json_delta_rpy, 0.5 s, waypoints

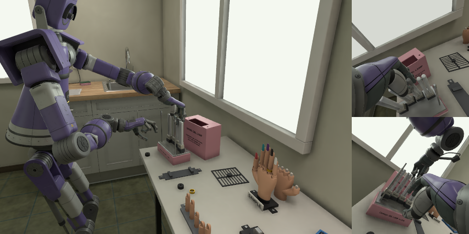R 400 15 137, 64 5 -76, 76 7 64, 48, tips 14 15 124, 24 78 125, 6 78 125, -10 40 66. L 544 9 193, 5 -16 -99, -95 -30 0, 6, tips 9 -36 123, 25 -53 126, 6 -62 128, -10 -43 55. Base. Camera 348 -1075 607, 16 93 -33, 99 -16 0

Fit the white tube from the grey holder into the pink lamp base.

{"right": {"position": {"x": -0.9, "y": 0.9, "z": -0.6}, "thumb": {"thumb_x": 0.0, "thumb_y": -0.1, "thumb_z": 0.0}, "index": {"index_x": -0.1, "index_y": -0.8, "index_z": 0.0}, "middle": {"middle_x": 0.0, "middle_y": 0.1, "middle_z": -0.1}, "ring": {"ring_x": 0.0, "ring_y": 0.1, "ring_z": -0.5}}, "left": {"position": {"x": -28.8, "y": 9.9, "z": 60.0}, "rotation": {"roll": -7.2, "pitch": -2.0, "yaw": 0.1}, "grip": 0.42, "thumb": {"thumb_x": 5.0, "thumb_y": 14.9, "thumb_z": 1.0}, "index": {"index_x": -1.5, "index_y": -23.1, "index_z": -1.8}, "middle": {"middle_x": -0.1, "middle_y": -14.0, "middle_z": -3.7}, "ring": {"ring_x": 0.1, "ring_y": 2.1, "ring_z": 7.4}}, "base": {"forward": 0.2, "left": -0.1, "turn_left": 0.0}}
